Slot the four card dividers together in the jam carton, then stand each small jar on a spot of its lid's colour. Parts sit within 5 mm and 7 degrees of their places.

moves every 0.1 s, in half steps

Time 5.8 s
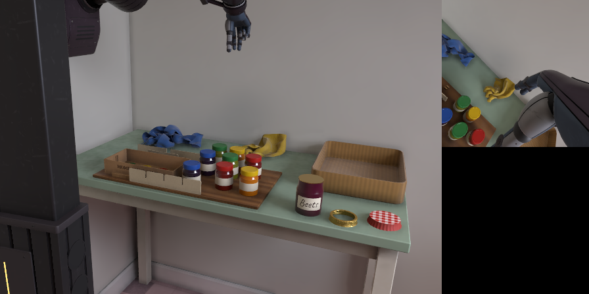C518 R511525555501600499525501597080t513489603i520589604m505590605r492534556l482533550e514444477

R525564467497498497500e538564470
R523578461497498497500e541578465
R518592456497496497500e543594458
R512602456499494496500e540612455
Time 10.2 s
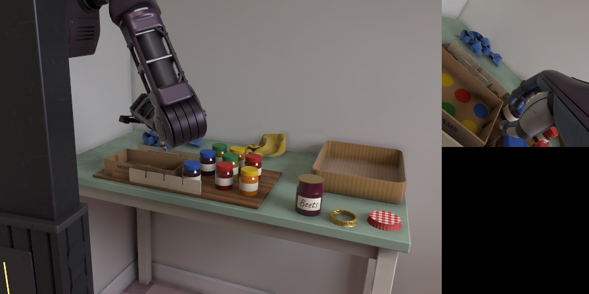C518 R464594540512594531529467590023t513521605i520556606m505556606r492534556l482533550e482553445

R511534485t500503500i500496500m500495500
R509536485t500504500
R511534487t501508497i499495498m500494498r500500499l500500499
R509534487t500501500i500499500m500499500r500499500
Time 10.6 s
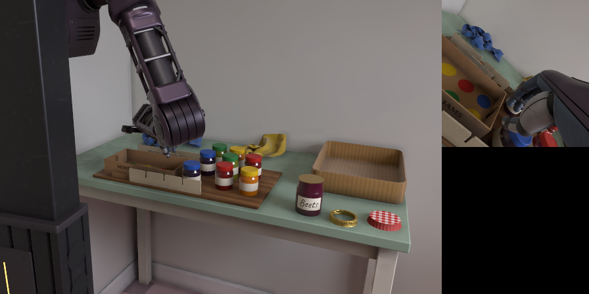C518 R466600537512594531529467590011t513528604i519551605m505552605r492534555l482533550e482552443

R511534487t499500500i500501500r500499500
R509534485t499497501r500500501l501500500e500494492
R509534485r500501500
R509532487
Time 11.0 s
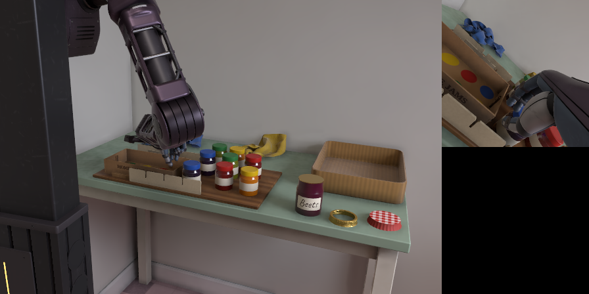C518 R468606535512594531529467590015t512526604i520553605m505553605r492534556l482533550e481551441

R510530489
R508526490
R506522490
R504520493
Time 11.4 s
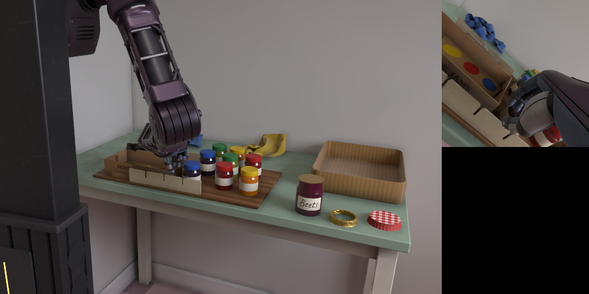C518 R470610533512594531529467590015t512526604i520553605m505553605r492534556l483533550e480551440

R503516495
R501512498
R501506498
hold
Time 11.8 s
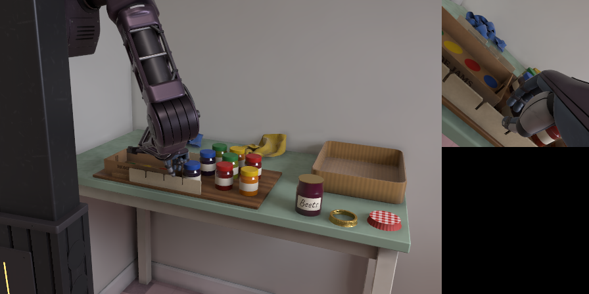C518 R470612532512594531529467590015t512526604i520553605m505553605r492534556l483533550e479551439

hold
R499502502
hold
R499512502
R498526500
R498536500
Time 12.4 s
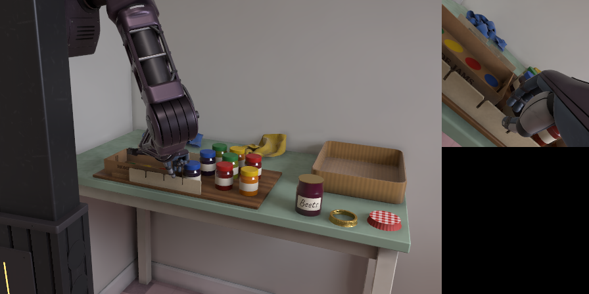C518 R471614532512594531529467590015t512526604i520553605m505553605r492534556l483533550e478551439

R498534500500500502500
R498526500
hold
hold
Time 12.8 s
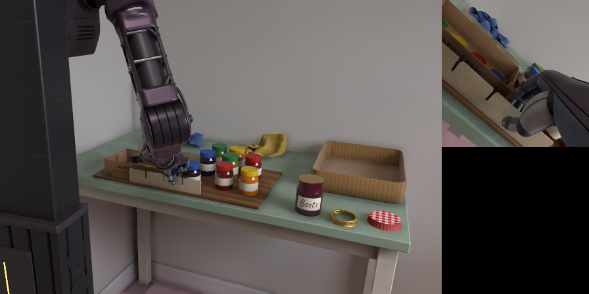C518 R470618532511594531529467590015t512526604i520553605m505553605r492534556l483533550e475553440

hold
R500502502500500498500t500505500i500495500m500495500
hold
Ri500495500m500494500
R498504500500500498500t500504500i500495500m500494500
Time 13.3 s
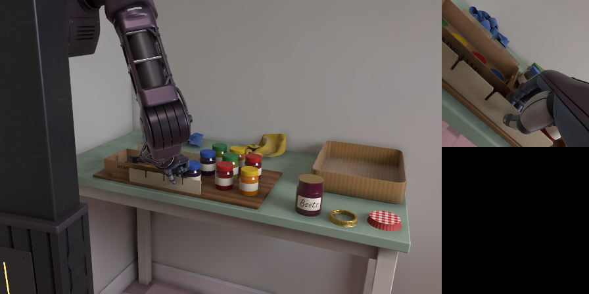C518 R471618532512594531529467590006t512530604i520549605m505548606r492534556l483533550e475553440

Rt500504500i500495500m500494500
Rt500504500i500494500
Rt501504499i500497499m500497499
R500502500t502515493i498493496m499493495r500500498l500500499
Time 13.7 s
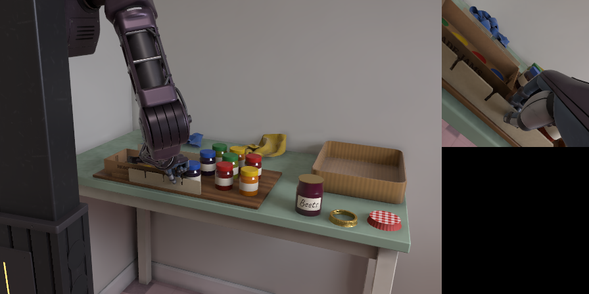C518 R470618532513594531529466590001t512531605i520545606m505544606r492534556l483533550e475553440

Rt503525487i497488493m499488492l500500498
Rt504528485i497488493m499487492r500500497
Ri497487493l500500498
Rr500498496
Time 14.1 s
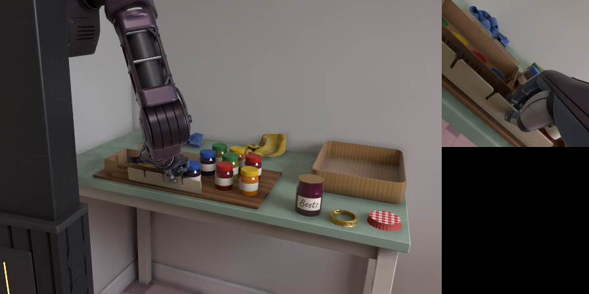C518 R471619532513594531529467590000t513534604i522543605m504543605r492534553l482533548e475553440

hold
hold
Ri493488494
Rm499486492
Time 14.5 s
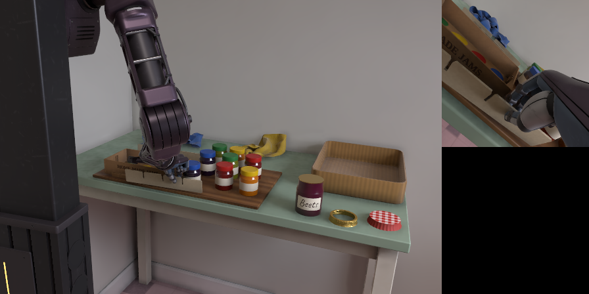C518 R471619532513594531529467590000t513533604i523542604m504544605r492532550l482533547e475553440

hold
hold
hold
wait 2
R499486502
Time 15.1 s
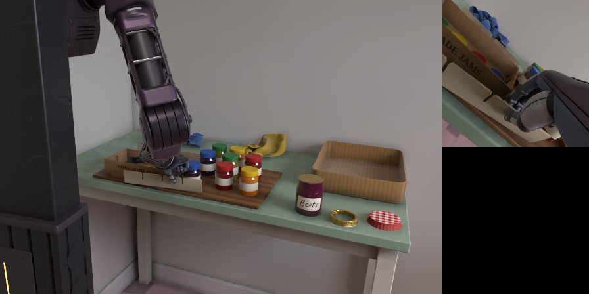C518 R471619532513594531529467590000t513533604i523542604m507544605r492532550l482533547e475553440

R499464502
R500432502498502500500e544478493
R499410502496504501500e552474495
R495396512492508502500e550480510
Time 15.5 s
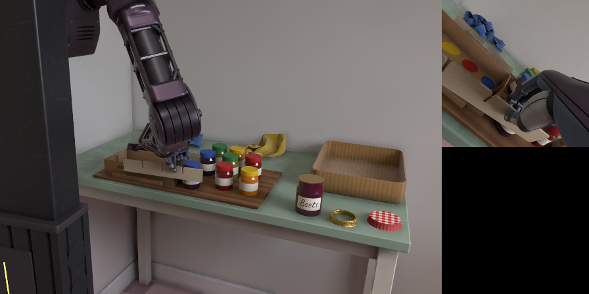C518 R471608532513595530530467590000t513533604i523542604m507544606r492532550l482533547e482550439

R486396524488510503500
R472418551486512501500
R459450574486512501500
R449490593486512501500
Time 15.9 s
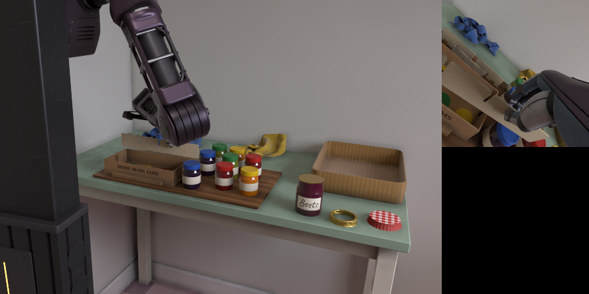C518 R466592539513597521537475590000t513533604i523542604m507544605r492532550l482533547e483554448

R447518600486512503500e418562609
R448540598486510503500e404550603
R450550589488510503500e411536595
R462556563e439518569
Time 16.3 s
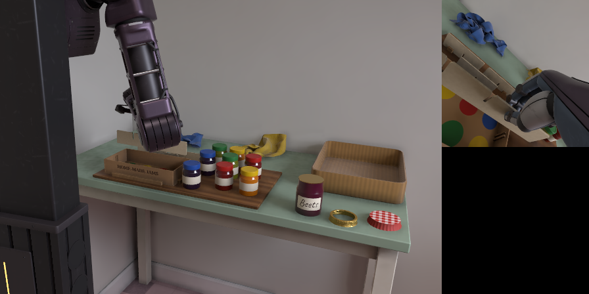C518 R457597557513599512543484589000t513533604i523542604m507544606r492532550l482533547e466563468

R477552539496504501500
R490534517
R497516505
hold
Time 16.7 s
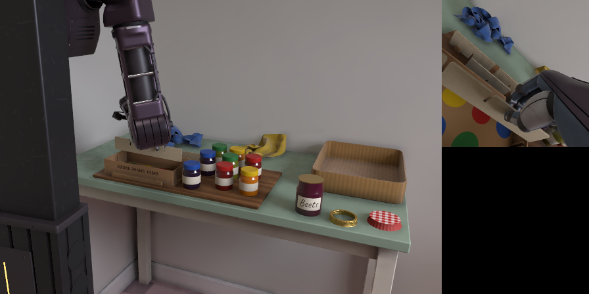C518 R454604562512599510545486588000t513533604i523542604m507544605r492532550l482533547e462564473

hold
hold
hold
R499506502499502496500
R499510502496504493500
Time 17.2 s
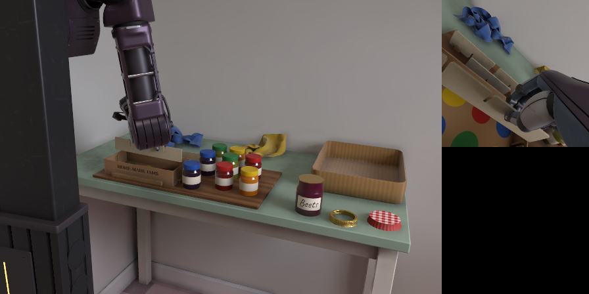C518 R454604562513599510545486588000t513533604i523542604m507544605r492532550l482533547e462564473

R498514500
R498518500499502496500
R500524498
R498528500
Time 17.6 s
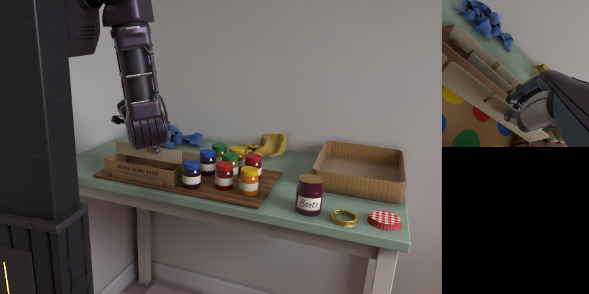C518 R454607562516598508546485587000t513533604i523542604m507544605r492532550l482533547e460565474

R500522500
R498512500
hold
hold
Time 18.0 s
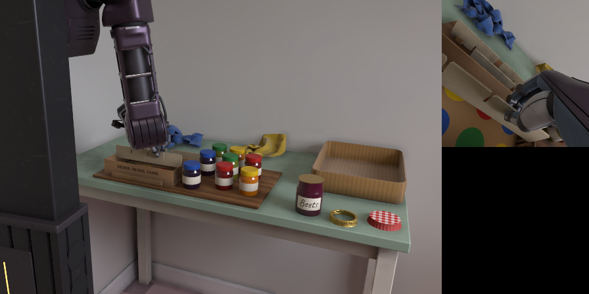C518 R454609562516598508546485587000t513533604i523542604m507544605r492532550l482533547e460565474

hold
R500512500498500500500
R500524500
R500534500
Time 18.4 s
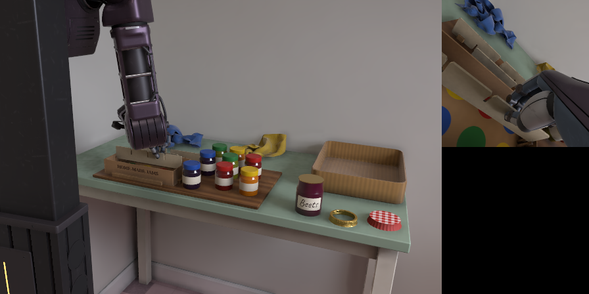C518 R454611562516598508546486588000t513533604i523542604m507544605r492532550l482533547e460565474

R498538500e510500508
R498536500500500502500e517498510
R500530500e519498512
R500518500e510498506
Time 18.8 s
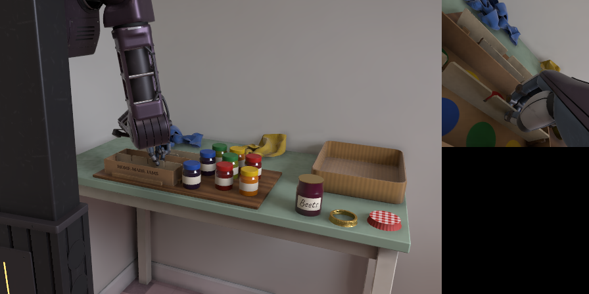C518 R454617562515599508546486587000t513533604i523542604m507544606r492532550l482533547e462565476

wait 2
Rt503521490i495491496m497489494
R500506500t501507498i498497499m499496499
R500504500t500499500i500501500m500501500
Rt500497500i501503500m500503500
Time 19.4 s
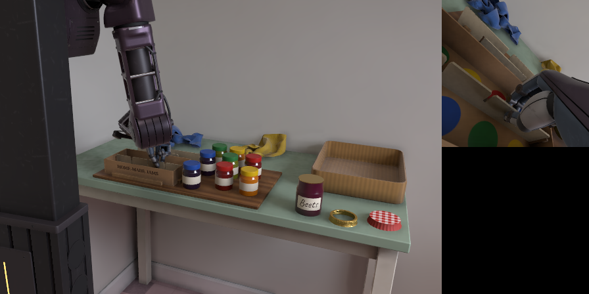C518 R454618562515599508546486587000t513532604i523543605m507544606r492532550l482533547e462564476

R498502500t500495499i501505499m500505499
R498500500t500488500i500514500m500514499r500500501l500500501
R498492500t500490500i498512500m499512499r500501504
R500484500t500494501i498508501m498507500l500499502
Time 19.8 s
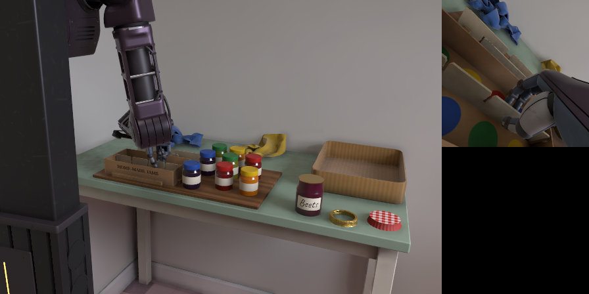C518 R454618562515599508546486587015t513525604i524551604m507553605r492532550l482533547e462564476

R501466506500498500500i497503501
R504452517500496502500l500500501
R509456545500488506500t500501500r500500501l500500501
R516474572499482511500i499500500
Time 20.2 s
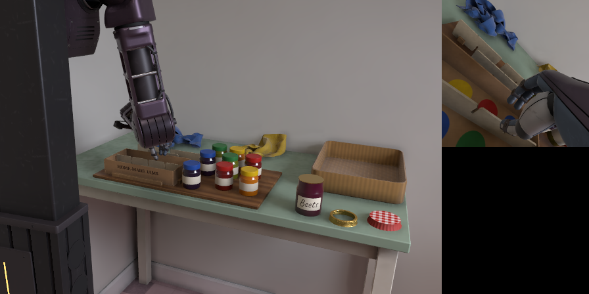C518 R454611564514599508545486588023t513521605i521557605m505557605r492533554l482533549e464564478

R522498595497478513500r500501501
R523514599497478513500
R519518584499482511500r500501501
R513516561500488506500
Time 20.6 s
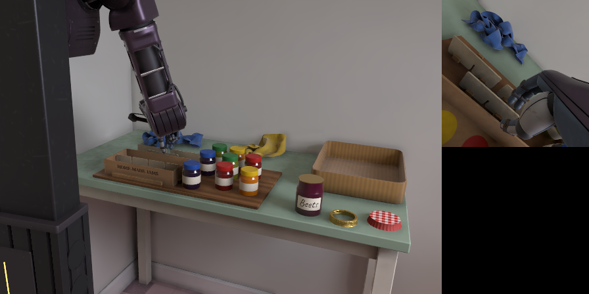C518 R458611582505600507532492594022t513522604i520557605m505557605r492534555l482533549e469561492

R506510533
hold
hold
hold
hold
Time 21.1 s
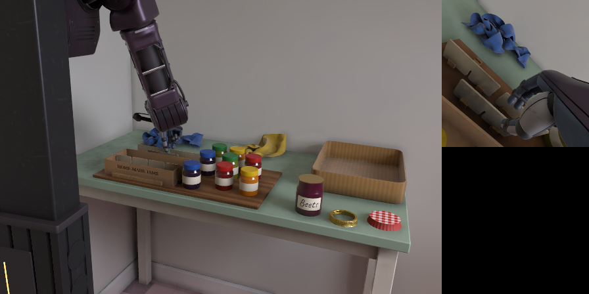C518 R459612586503600507530492595022t513522604i520557605m505557605r492534555l482533550e469559497

hold
R498518500500500502500t500505500i500495500m500495500
R498534500499500502500e498498507
R498540499i500495500m500495500e494498510
R498532500t500504500i500495500m500495500e494498508
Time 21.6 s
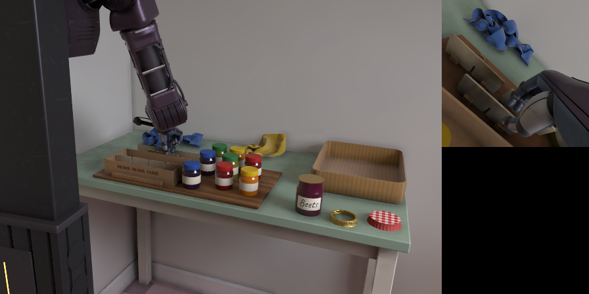C518 R459616586502600507530493595013t513526604i520552605m505552605r492534555l482533550e469559497

R498520500t499504500i500495500m500495500e495500503
R498510500t499504500i500495500m500495500
Rt500504500i500495500m500495500
Rt500504500i500495500m500495500
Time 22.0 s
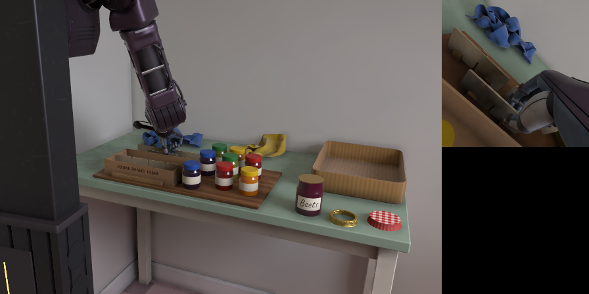C518 R459619586502600507530493595004t512530604i520547606m505547605r492534555l482533550e468559498

Rt500505500i500495500m500495500
Rt500501500i500498500m500499500
Rt501512495i498494497m499496497r500500499
Rt503522489i497489494m499491493r500500497l501501498
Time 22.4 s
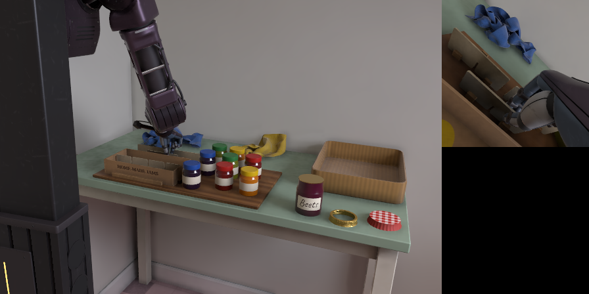C518 R459619586502600507530493595000t513531605i520543606m505544605r492534555l482533550e468559498

Rt504530484i496487493m499488492
Rt504528485r500498496
Ri495486493r500498496
Ri493488494
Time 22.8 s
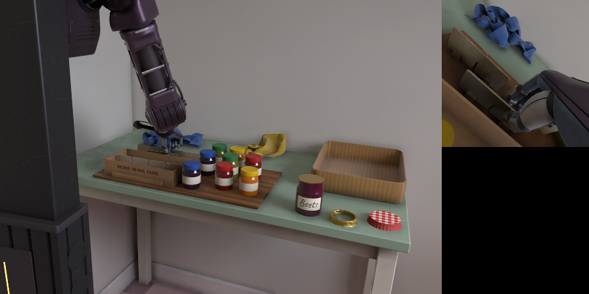C518 R459619586502600507530493595000t513533604i522544605m504543604r492533551l482533547e468559498

Ri495489495
hold
Rt504525487
hold
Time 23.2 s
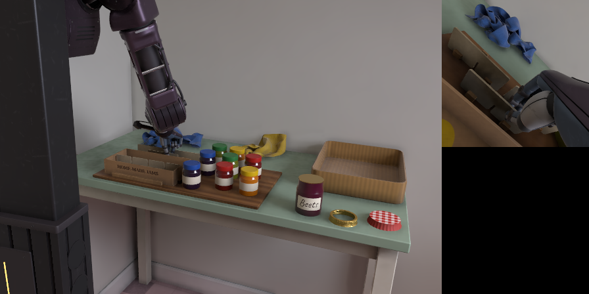C518 R459619586502600507530493595000t513534603i519544606m504543604r492532550l482533547e468559498

hold
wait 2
R500484500
R500462500500498500500
R500438500500478500500
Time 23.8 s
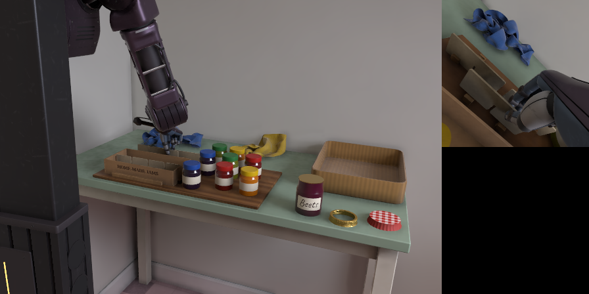C518 R459614586502600507529493595000t513534603i519544606m504543604r492532550l482533547e469559497

R498426499500456500500
R495426497500436500500
R488432495500426500500
R477444491500420500500
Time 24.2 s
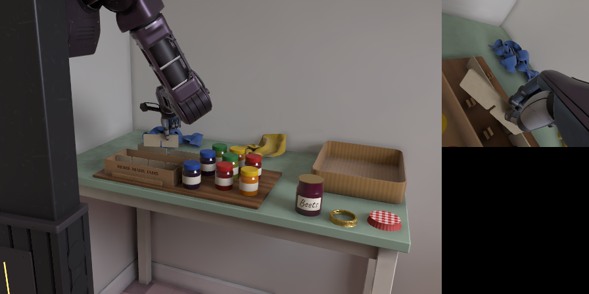C518 R458601586500600507490493599000t513534603i519544606m504543604r492532550l482533547e483554497

R464454487500418500500
R450474482500420500500
R443492479500420502500
R441510478500420502500
